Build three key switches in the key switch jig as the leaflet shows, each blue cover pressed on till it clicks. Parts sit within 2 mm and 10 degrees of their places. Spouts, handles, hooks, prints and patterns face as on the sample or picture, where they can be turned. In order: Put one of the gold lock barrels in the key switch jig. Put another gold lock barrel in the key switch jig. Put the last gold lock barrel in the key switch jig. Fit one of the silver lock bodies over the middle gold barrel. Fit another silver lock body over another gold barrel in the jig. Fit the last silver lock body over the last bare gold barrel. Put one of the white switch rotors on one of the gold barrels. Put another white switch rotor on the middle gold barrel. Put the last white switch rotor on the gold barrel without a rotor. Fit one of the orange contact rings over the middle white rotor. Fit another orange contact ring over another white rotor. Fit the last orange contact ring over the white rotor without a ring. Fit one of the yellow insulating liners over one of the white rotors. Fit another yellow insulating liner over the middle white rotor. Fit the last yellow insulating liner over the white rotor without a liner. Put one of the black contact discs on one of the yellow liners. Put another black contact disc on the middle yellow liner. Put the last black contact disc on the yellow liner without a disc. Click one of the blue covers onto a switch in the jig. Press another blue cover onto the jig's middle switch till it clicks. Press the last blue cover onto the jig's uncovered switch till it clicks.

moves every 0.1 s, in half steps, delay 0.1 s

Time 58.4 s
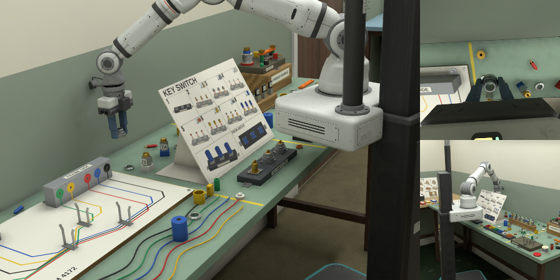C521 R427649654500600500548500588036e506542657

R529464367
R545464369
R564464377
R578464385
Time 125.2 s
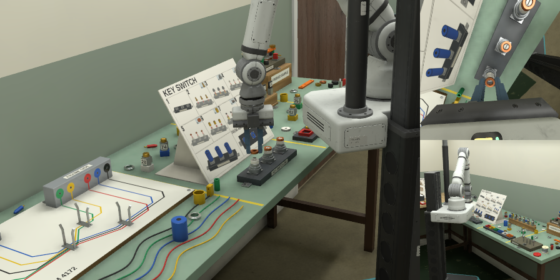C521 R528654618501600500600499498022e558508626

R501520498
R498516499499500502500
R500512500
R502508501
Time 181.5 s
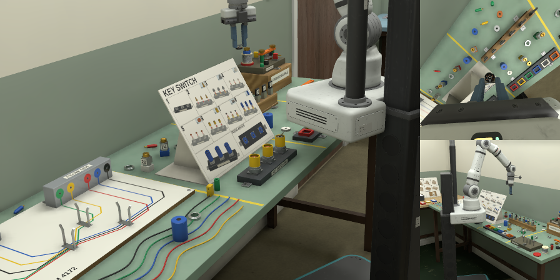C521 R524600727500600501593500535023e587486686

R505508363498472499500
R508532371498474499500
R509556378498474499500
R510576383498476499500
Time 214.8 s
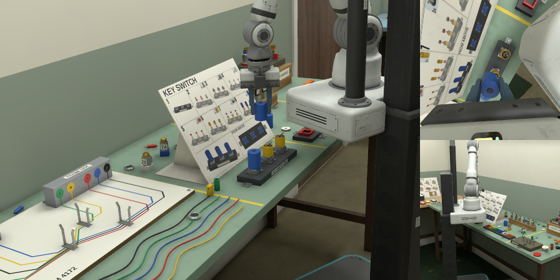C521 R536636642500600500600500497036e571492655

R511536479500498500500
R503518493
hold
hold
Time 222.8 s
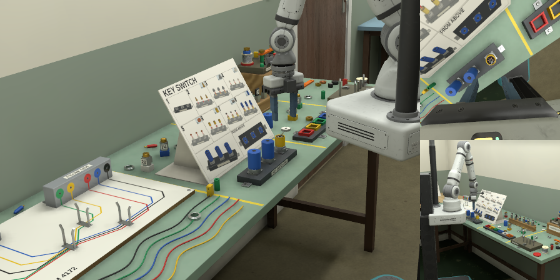C521 R552639650500600499588500548052e587494642

R482480642502456501500
R484480645502456501500
R485480645502458501500
R488482644501458498500
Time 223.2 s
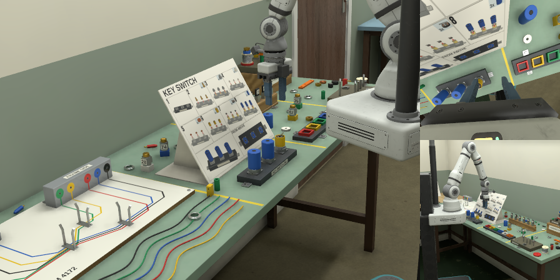C521 R549635679499600499570501571052e590495657

R489486641501458498500
R491500632502460501500
R493520621502464501500
R495556606502468501500
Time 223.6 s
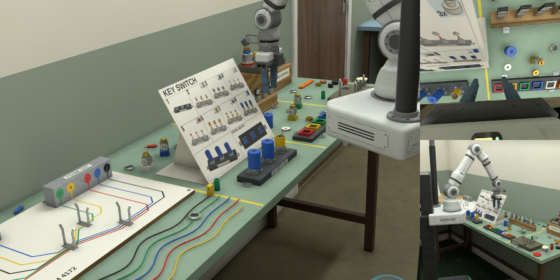C521 R547633706500600499548501588052e590499670

R496586594502472501500
R497596575502478501500
R499588556502484501500
R500564532502490501500
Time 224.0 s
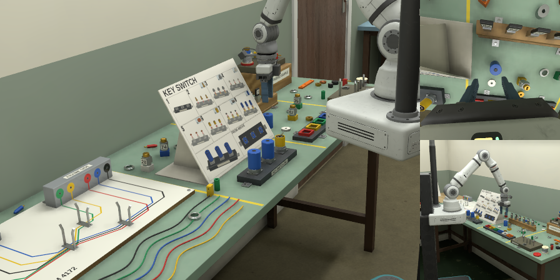C521 R546649724500600500531500595052e584512686

R500542515
R498520504501498498500
hold
hold
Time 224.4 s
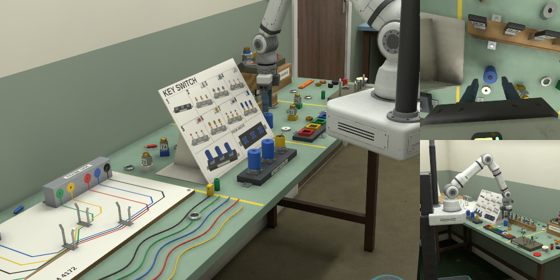C521 R546657727500600500528500596052e580519692

hold
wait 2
R502512501
R501524503
R501540503499500502500
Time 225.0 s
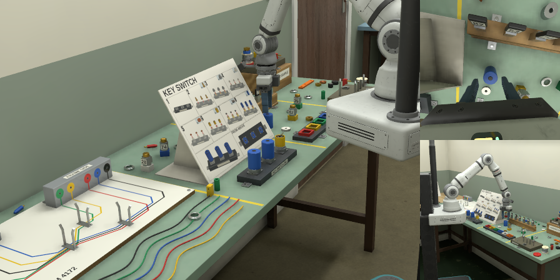C521 R546658727501600500528500596052e580520692

R499546502
R501546498
R500536500
R500524500
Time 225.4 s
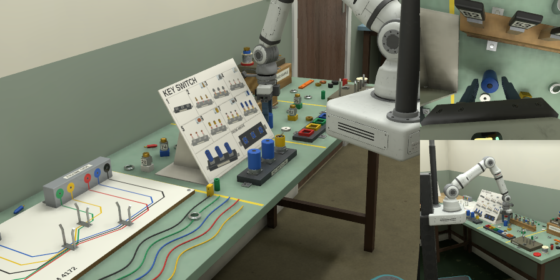C521 R546667727500600500528500596052e577526696

R500514500
hold
R500502500
hold
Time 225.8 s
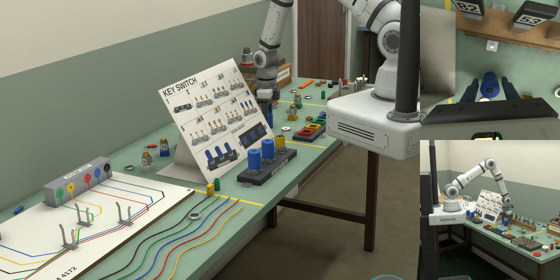C521 R546670727500600500528500596052e576529697

R502500501500500500473
hold
hold
hold
hold
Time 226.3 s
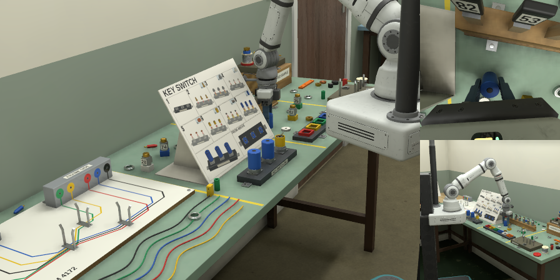C521 R546670727500600500528500596037e576529697

hold
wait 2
R500484500
R500464500
R501432498
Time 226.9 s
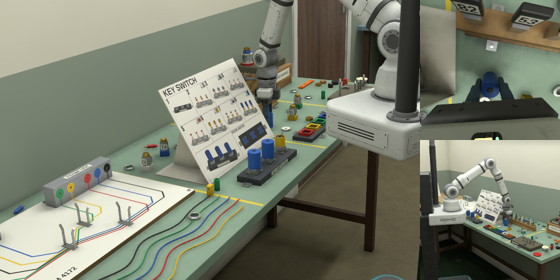C521 R546668727500600500528500596036e576528697

R502410494
R508410482500502500500
R516426461500504500500
R526448426501508498500
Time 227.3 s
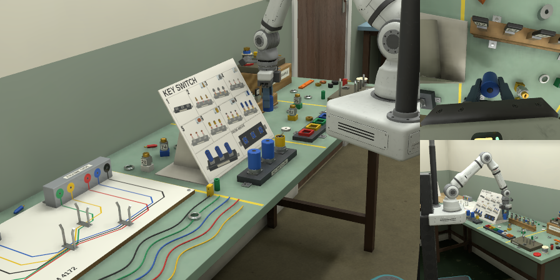C521 R547652725499600500529500596036e582516690

R534462393501512498500
R535476369500514500500
R529486361498514499500
R519494359498514499500
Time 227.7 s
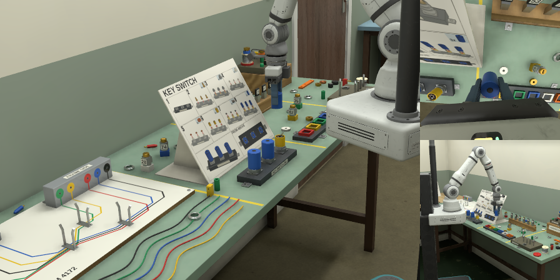C521 R554645703500600501536499593036e586505677

R507496358498514499500
R496498358500514500500
R486498362500514500500
R479498377498512499500
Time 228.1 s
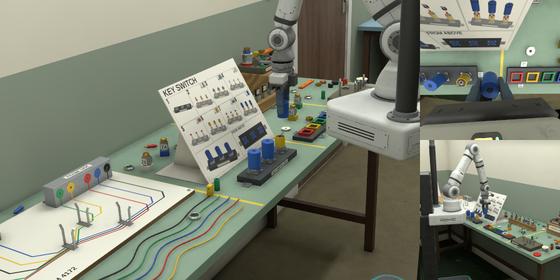C521 R555644674500600501545499589036e585499662

R477498399497510501500
R481498430497508501500
R486500455
R491500479
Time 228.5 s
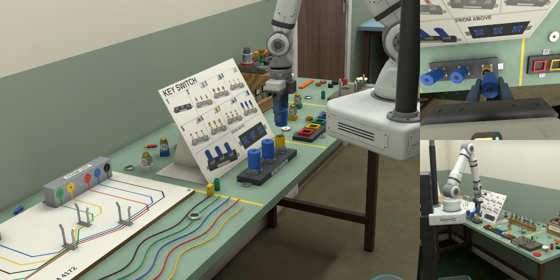C521 R551644656500600500551500586036e582498649

R496500494500502500500
hold
R500500500500500500500
hold
hold
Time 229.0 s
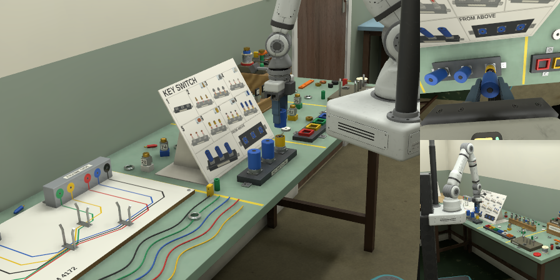C521 R550644654500600500552500585036e582498647

hold
R499508502
R498518504
R498524504
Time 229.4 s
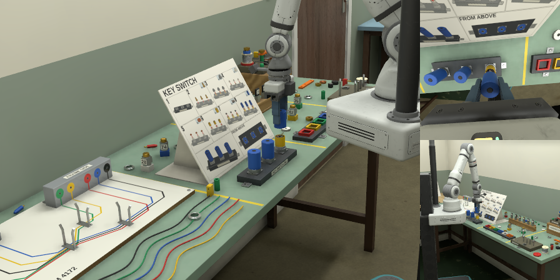C521 R550645654500600500552500586036e581498648

R499524502
R500522500
R502524501
R500526500
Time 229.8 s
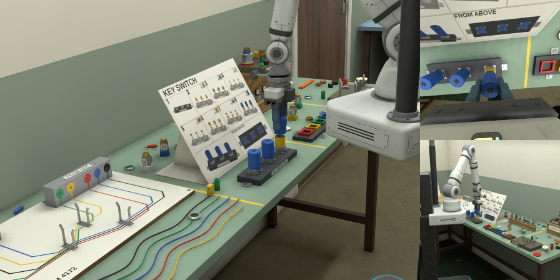C521 R550650655500600500552500586036e576502649

R500528500
R500526500
R500528500
R500528500
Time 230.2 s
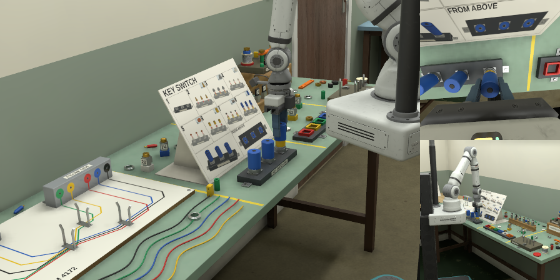C521 R550655655500600500552500586036e571506650

R500528500
R500520500
R500510500
hold
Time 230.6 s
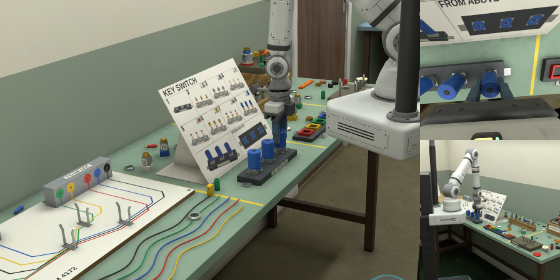C521 R550660655500600500552500586036e567510651

R501502498
hold
hold
hold
R502504501
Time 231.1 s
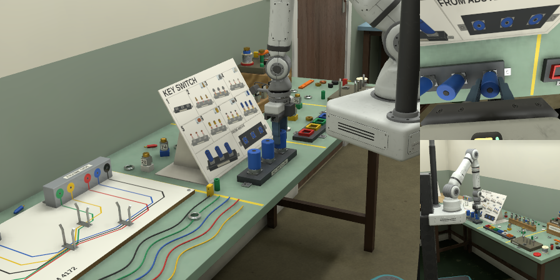C521 R550661655500600500552500586036e566511651

R502512501
R500516500
R500520500
R500524500
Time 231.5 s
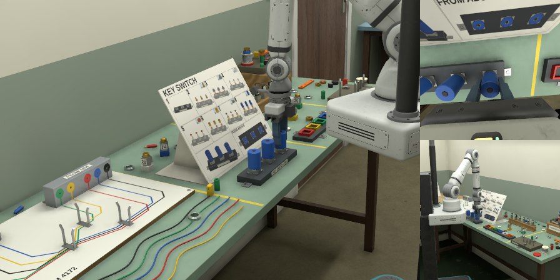C521 R550661655499600500552500586036e566511652

R500526500
R500526500
hold
hold
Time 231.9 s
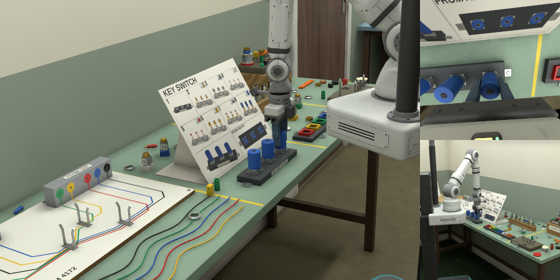C521 R550662655499600500552500585036e565512652

R500510500
R500502500501500498512
R501500498
R501500498500500500500
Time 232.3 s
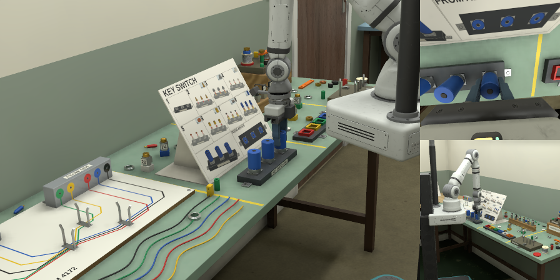C521 R550662655500600500552500585038e565512652

R500498500
R501496503
R500484500
R500466500
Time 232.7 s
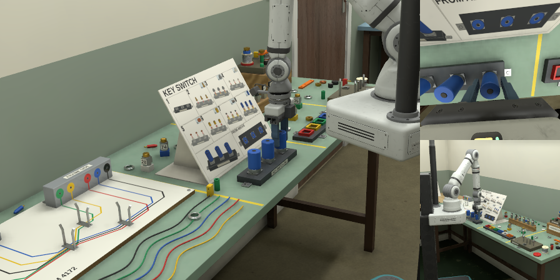C521 R550662655500600500552500586048e565512652

R500434500
R500408500500500500532
R500398500
R501406498
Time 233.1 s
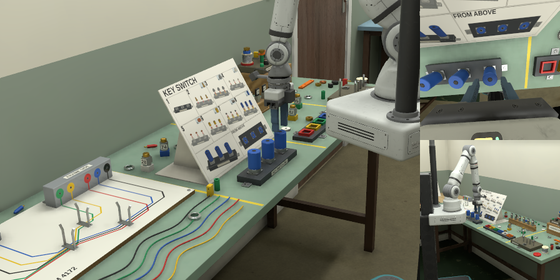C521 R550647655499600500552500586048e576502649

R500432500
R500458500
R500482500
R500494500
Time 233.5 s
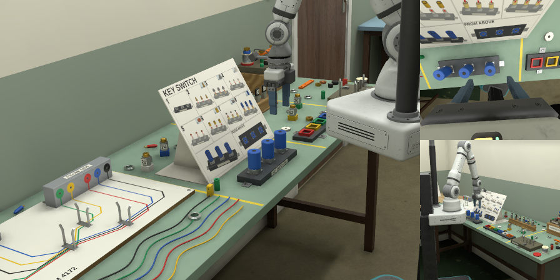C521 R550635655500600500552500586080e590493646

hold
hold
hold
hold
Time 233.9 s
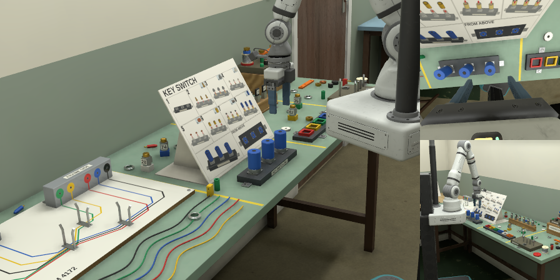C521 R550634655500600500552500586080e591493646

hold
hold
hold
hold
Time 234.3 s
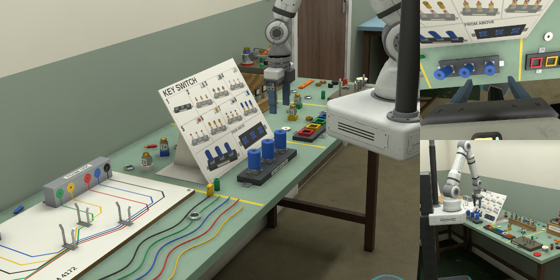C521 R550635655500600500552500586080e591493646

done
